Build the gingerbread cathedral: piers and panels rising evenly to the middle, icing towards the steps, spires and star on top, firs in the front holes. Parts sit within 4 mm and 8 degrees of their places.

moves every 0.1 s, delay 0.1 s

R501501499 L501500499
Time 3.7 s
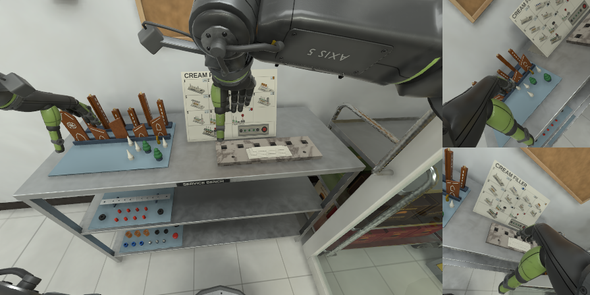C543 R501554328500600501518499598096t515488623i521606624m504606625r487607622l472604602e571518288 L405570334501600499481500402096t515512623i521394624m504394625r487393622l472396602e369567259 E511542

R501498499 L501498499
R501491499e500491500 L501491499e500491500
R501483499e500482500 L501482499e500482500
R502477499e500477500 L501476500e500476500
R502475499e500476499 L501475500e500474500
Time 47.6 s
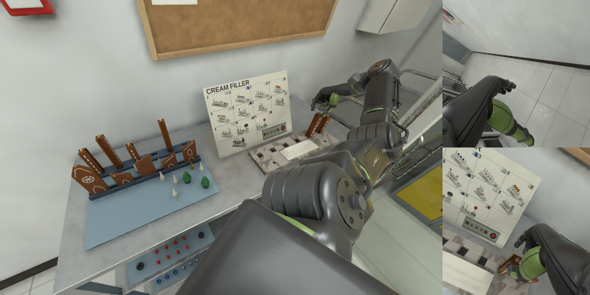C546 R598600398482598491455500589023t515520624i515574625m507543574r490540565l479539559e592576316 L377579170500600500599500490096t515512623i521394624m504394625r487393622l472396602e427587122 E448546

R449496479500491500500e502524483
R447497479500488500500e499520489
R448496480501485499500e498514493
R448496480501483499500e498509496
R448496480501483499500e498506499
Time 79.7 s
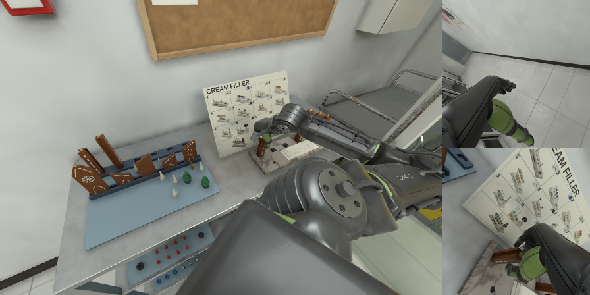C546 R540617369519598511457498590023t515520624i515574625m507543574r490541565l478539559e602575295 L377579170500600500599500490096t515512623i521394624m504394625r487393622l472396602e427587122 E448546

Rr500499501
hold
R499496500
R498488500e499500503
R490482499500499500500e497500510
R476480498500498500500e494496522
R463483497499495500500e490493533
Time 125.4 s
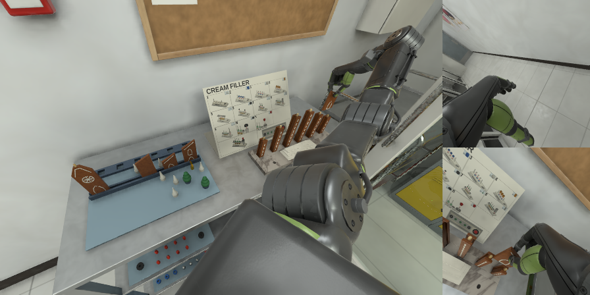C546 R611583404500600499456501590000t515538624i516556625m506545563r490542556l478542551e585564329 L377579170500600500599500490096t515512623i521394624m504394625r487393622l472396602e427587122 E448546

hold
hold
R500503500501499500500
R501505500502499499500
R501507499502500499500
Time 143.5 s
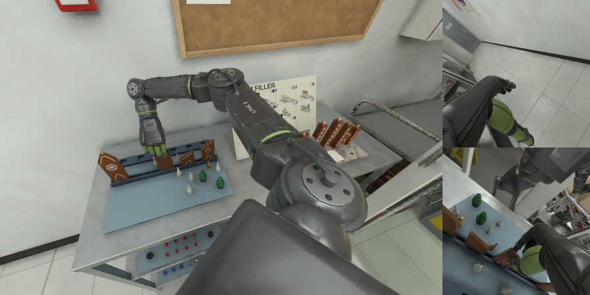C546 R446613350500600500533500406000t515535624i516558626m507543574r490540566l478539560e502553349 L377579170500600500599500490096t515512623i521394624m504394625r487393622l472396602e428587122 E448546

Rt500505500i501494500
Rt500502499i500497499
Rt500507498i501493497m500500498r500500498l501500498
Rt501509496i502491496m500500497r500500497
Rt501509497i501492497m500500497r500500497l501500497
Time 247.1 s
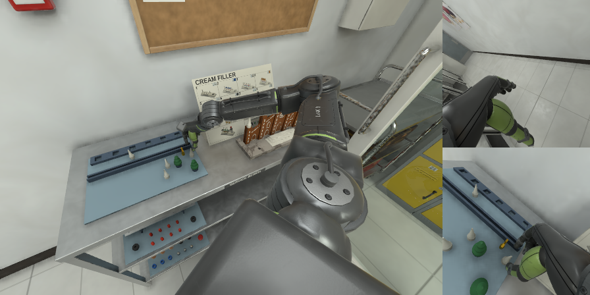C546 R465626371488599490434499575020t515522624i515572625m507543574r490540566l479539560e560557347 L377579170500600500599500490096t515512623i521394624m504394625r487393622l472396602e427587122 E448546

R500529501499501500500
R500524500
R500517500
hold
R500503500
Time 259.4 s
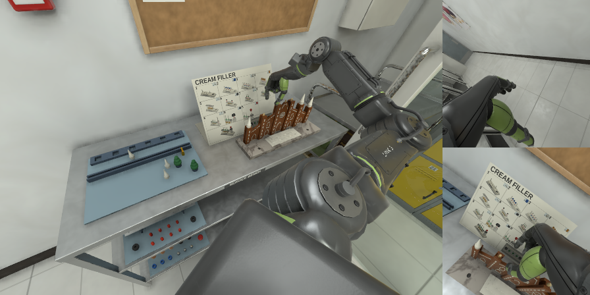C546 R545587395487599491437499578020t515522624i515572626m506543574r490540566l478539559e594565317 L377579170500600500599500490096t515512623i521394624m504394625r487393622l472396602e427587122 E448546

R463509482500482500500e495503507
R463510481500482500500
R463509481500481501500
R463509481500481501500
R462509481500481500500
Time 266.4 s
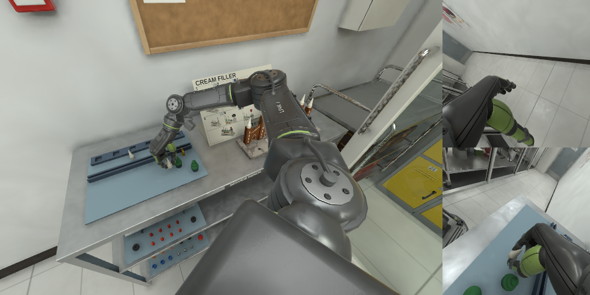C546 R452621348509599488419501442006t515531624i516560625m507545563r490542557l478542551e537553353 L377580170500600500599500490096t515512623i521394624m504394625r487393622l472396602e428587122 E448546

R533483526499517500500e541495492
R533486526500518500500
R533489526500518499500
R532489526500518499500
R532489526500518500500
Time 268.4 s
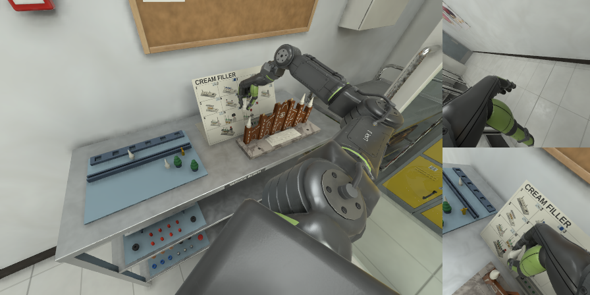C546 R528592397490599489426500567006t515531624i516560625m507545563r490543556l478542551e589563324 L377579170500600500599500490096t515512623i521394624m504394625r487393622l472396602e427587122 E448546

R540497501500507500500
R528505501
R515510501500501499500
R505508500
hold
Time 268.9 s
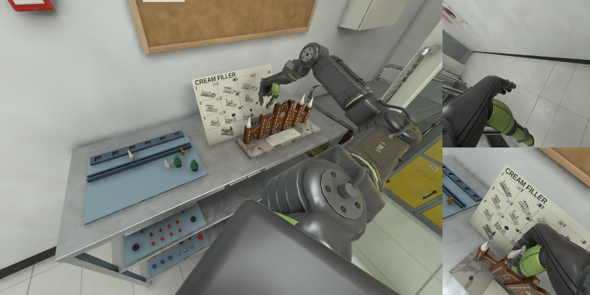C546 R543592398489599490433500574006t515531624i516560625m507545563r490543556l478542551e592565320 L377579170500600500599500490096t515512623i521394624m504394625r487393622l472396602e427587122 E448546

hold
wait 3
R498501500
hold
hold
hold
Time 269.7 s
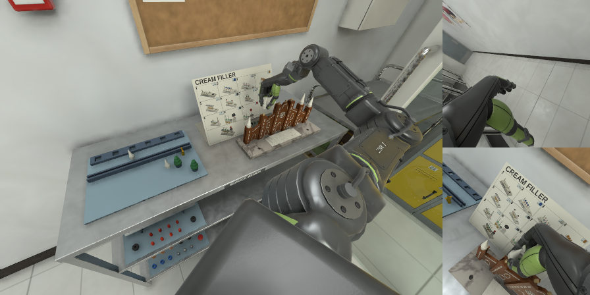C546 R543593398489599490433500574006t515531624i516560625m507545563r490543556l478542551e592565320 L377579170500600500599500490096t515512623i521394624m504394625r487393622l472396602e427587122 E448546

R500507499
R501512498
R501513498501500500500
R500511498
R500507499
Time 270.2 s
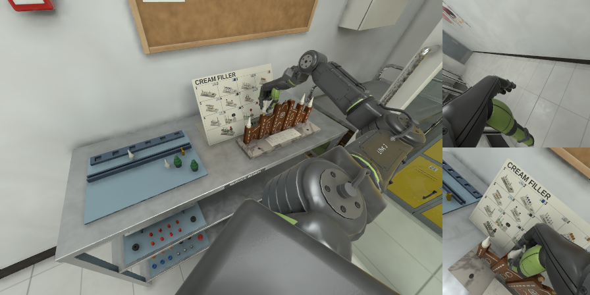C546 R543597397489599491432499574006t515531624i516560625m507545563r490543556l478542551e593566318 L377579170500600500599500490096t515512623i521394624m504394625r487393622l472396602e427587122 E448546

R500503500
hold
hold
R501501499500500501500
R501502499e500506498
hold
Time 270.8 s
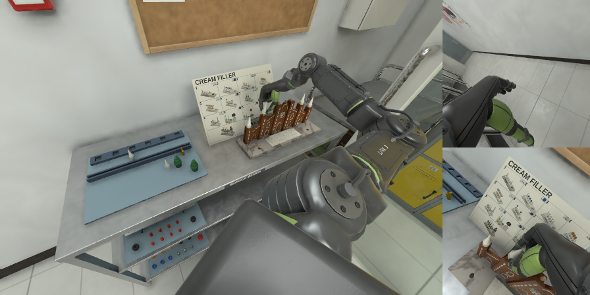C546 R544598397488599491433499574006t515531624i516560625m507545563r490543556l478542551e593567317 L377579170500600500599500490096t515512623i521394624m504394625r487393622l472396602e427587122 E448546

hold
hold
R500504501
R499506502501500500500
R499507501
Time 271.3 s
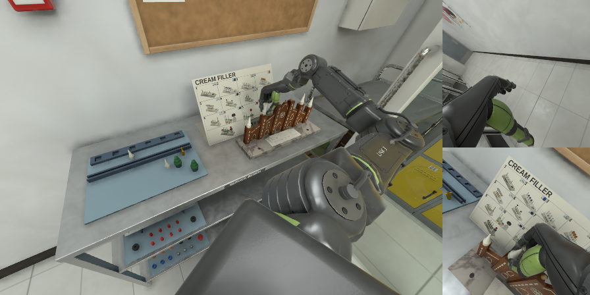C546 R544599397488599491433498574006t515531624i516560625m507545563r490543556l478542551e593568317 L377579170500600500599500490096t515512623i521394624m504394625r487393622l472396602e427587122 E448546

R500507500
R500506500
R500505500
hold
hold
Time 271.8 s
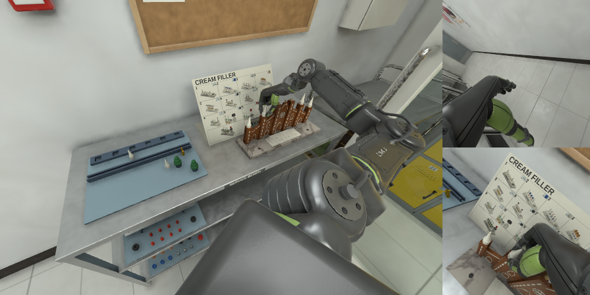C546 R544602397488599492433498574006t515531624i516560625m507545563r490543556l478542551e593568317 L377579170500600500599500490096t515512623i521394624m504394625r487393622l472396602e427587122 E448546

R499501500
hold
Rt501507498i501493498
Rt500502499i500498499
Rt500499500i500501500
Rt500497500i500503500
Rt500495500i500505500
Rt500491500i500510500m500500502r500498503l501498502
Rt500494500m500499507r500499503l500499503
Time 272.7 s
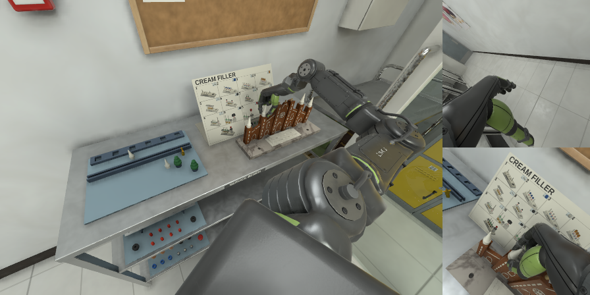C546 R544602397488599492432498574013t515527624i516565625m507545563r490543556l478542551e593568317 L377579170500600500599500490096t515512623i521394624m504394625r487393622l472396602e427587122 E448546

Ri500505500m500500506r500498506l500498506
Rm500500506r500499503l500500504
Rm500500505l500500502
Rr500500502l500500502
hold
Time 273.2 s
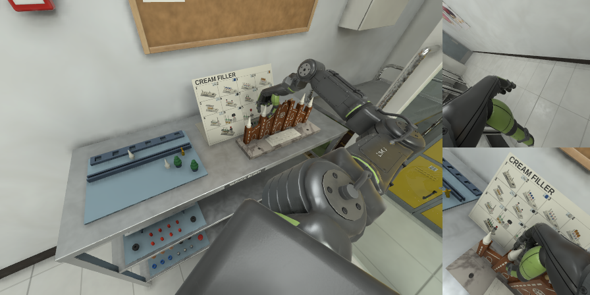C546 R544602397488599492432498574021t515522624i515572626m507544573r490541561l478540557e593568317 L377579170500600500599500490096t515512623i521394624m504394625r487393622l472396602e427587122 E448546

Rr500500502
Rr500500502l501500501
Rr500500502
R499500500
R499492499r500499501l500499501
R496484497r500499501
R485485490500499499500
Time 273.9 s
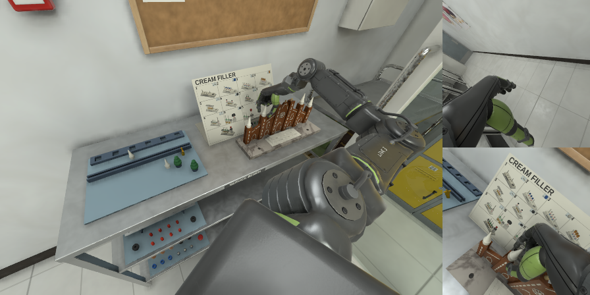C546 R544599397488599492433498574021t515522624i515572626m507544574r490540565l478539559e593568317 L377579170500600500599500490096t515512623i521394624m504394625r487393622l472396602e427587122 E448546

R474491482500498499500
R464500476500497500500
R458506472499496500500e501502498
R454509472499494500500e497502504
R452510474499492500500
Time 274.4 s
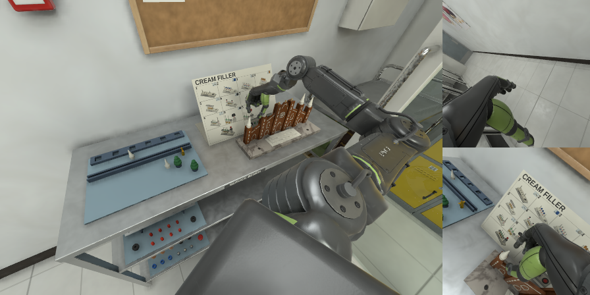C546 R526597385489599491429499570021t515522624i516572626m507544574r490540566l478539560e594567317 L377579170500600500599500490096t515512623i521394624m504394625r487393622l472396602e427587122 E448546

R450510479500491500500
R449510483500491500500
R448510486499490500500
R448510489499490501500
R446510492500491501500
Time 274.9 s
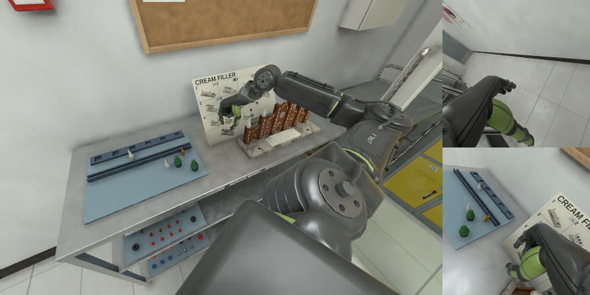C546 R499602375492599488417500556021t515522624i516572626m507544574r490540566l478539560e585561329 L377579170500600500599500490096t515512623i521394624m504394625r487393622l472396602e427587122 E448546

R447510494500491500500
R446510495500490500500
R447510497500491500500
R447510497500491500500
R447509496500491501500e452487522
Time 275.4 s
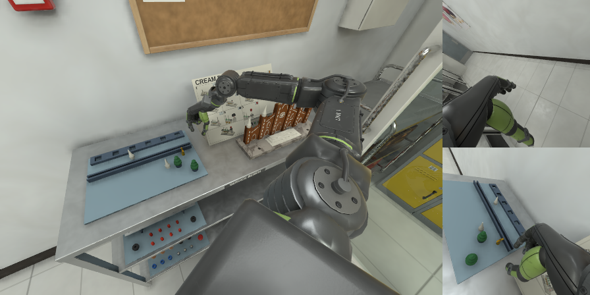C546 R469607372494599486409500541021t515522624i516572626m507544574r490540566l478539560e562553345 L377579170500600500599500490096t515512623i521394624m504394625r487393622l472396602e427587122 E448546

R447509496500491501500e450489519
R447508497500491501500e446492516
R447510496500491500500
R446510497501491500500
R447510497501491500500
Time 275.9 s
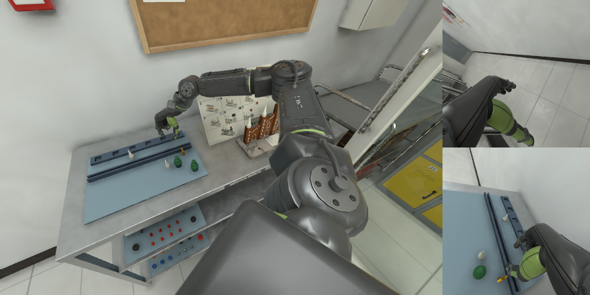C546 R440612370497599485403501523021t515522624i516572626m507544574r490540566l478539560e533550353 L377580170500600500599500490096t515512623i521394624m504394625r487393622l472396602e428587122 E448546

R447509496500491501500
R447509496500492501500
R447510497500494500500e441512490
R451512497501496500500e443512485
R458514497501497501500e449515483
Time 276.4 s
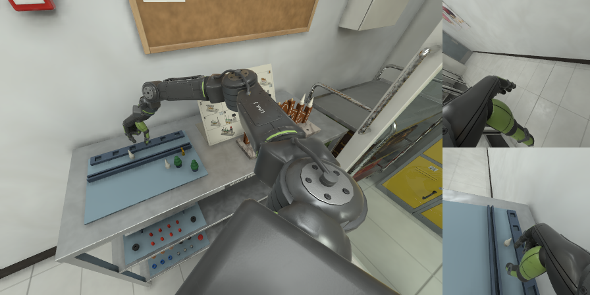C546 R411617367500599484400501509021t515522624i516572626m507544574r490540566l478539560e501557348 L377580170500600500599500490096t515512623i521394624m504394625r487393622l472396602e428587122 E448546

R473515498
R487515500
R496509501
R500504501
hold
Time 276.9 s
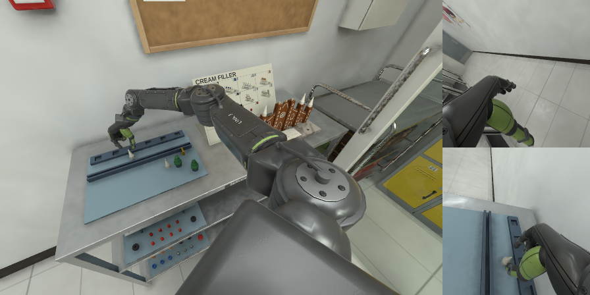C546 R400623367500599485400501507021t515522624i516572626m507544574r490540566l478539560e491561344 L377579170500600500599500490096t515512623i521394624m504394625r487393622l472396602e427587122 E448546

hold
R501500500
hold
R502500500
R502499501
hold
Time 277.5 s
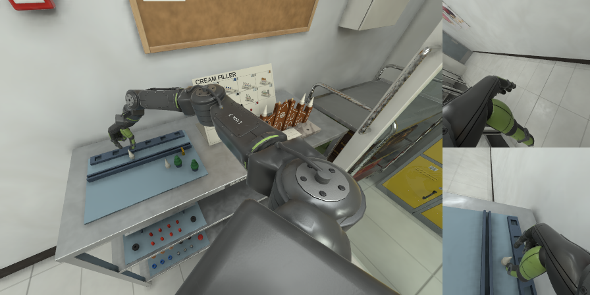C546 R401623367499599485400500507021t515522624i516572626m507544574r490540566l478539560e492561344 L377579170500600500599500490096t515512623i521394624m504394625r487393622l472396602e427587122 E448546

R501500500
R501501499
hold
R501506500
R500514500
R500523500
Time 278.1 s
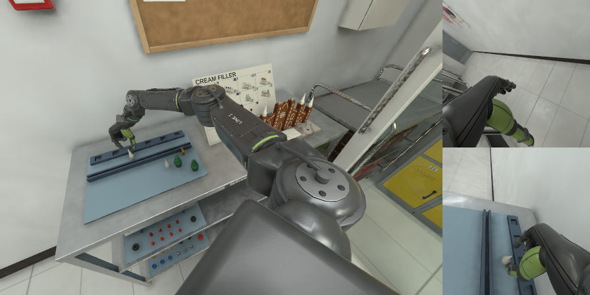C546 R400625367499599485400500507021t515522624i516572626m507544574r490540566l478539560e491563344 L377579170500600500599500490096t515512623i521394624m504394625r487393622l472396602e427587122 E448546

R500529500
R501527500
R501520500
R501512500
hold
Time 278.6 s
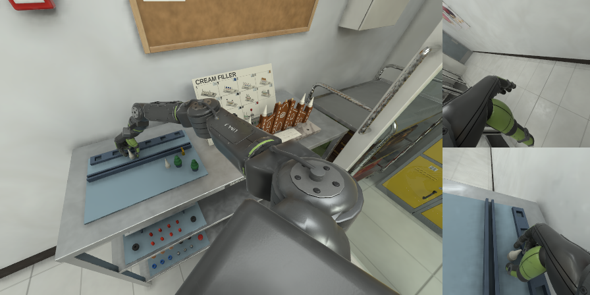C546 R400637367499599485400501507021t515522624i516572626m507544574r490540566l478539560e488570341 L377579170500600500599500490096t515512623i521394624m504394625r487393622l472396602e427587122 E448546

hold
hold
Rt500505500i500495500
hold
Rt500505500i500495500
Rt500504500i500495500
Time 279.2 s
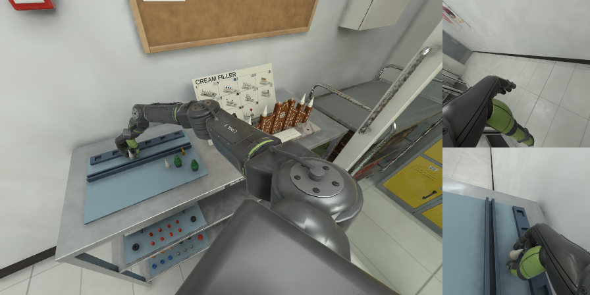C546 R400637367499599485400501507014t515527624i516567626m507544574r490540566l478539560e488570341 L377579170500600500599500490096t515512623i521394624m504394625r487393622l472396602e427587122 E448546

Rt500504500i500495500
Rt500504500i500494500
R501501500t499504500i500494500
Rt499502500i500496500
Rt500504499i500495498l501500499
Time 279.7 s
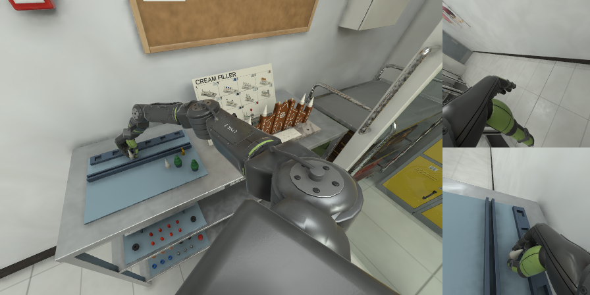C546 R400637367499599485400500507007t515530625i515561626m507544574r490540566l478539560e488570341 L377579170500600500599500490096t515512623i521394624m504394625r487393622l472396602e427587122 E448546

Rt501508498i501492497m500500497r500500497l501500497
Rt501509497i501492497
Rt501510497i501491497m500500497r500500497l501500497
Rm500500497r500500497l501501497
Rm500500497r500500497
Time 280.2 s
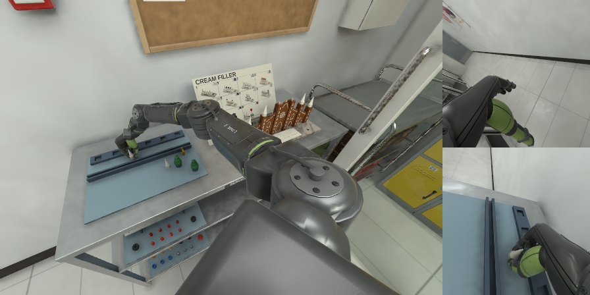C546 R400637367499599485400501507006t515531624i516560625m507544570r490540562l479539556e488570341 L377579170500600500599500490096t515512623i521394624m504394625r487393622l472396602e427587122 E448546

Rt501509498m500500497r500500497l500500498
Rm500500497r500500497l500500498
R501499500
R502491500m500500497r500501498l500501498
R505482500
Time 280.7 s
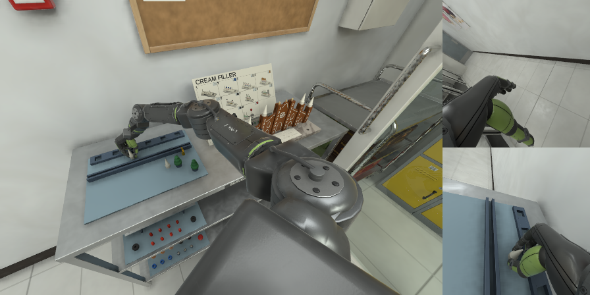C546 R401635367499599485400500507006t515531624i516560625m507544566r490540558l479540553e489569341 L377579170500600500599500490096t515512623i521394624m504394625r487393622l472396602e428587122 E448546

R518478502m500500497l500501499e524479516
R533477502500502500500m500501498r499501499l500501499
R545480502500504500500
R551485502499505500500
R553486502499506500500r500502499l500501500
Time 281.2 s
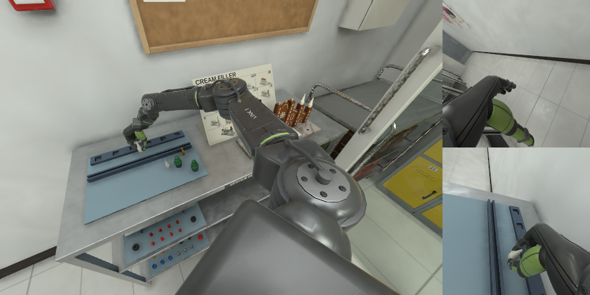C546 R418624368498599485401500512007t515531624i516560625m507545563r490541557l478541551e512558351 L377580170500600500599500490096t515512623i521394624m504394625r487393622l472396602e428587122 E448546

R553487501500508500500e556482506
R553487501500510500500e556482501
R553486501499511500500e555487497
R553488501499511499500e553495493
R551487502500512499500e552498489
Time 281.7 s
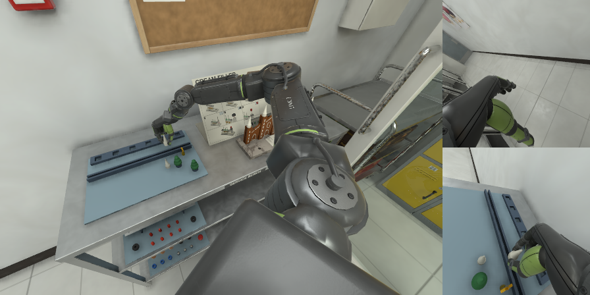C546 R447616369495599486405500531007t515531624i516560625m507545563r490543556l478542551e543551352 L377579170500600500599500490096t515512623i521394624m504394625r487393622l472396602e427587122 E448546

R552487501499512499500e555503484
R552486501499512500500e553507480
R553487502500512500500
R552488502500512499500
R552487502499512499500
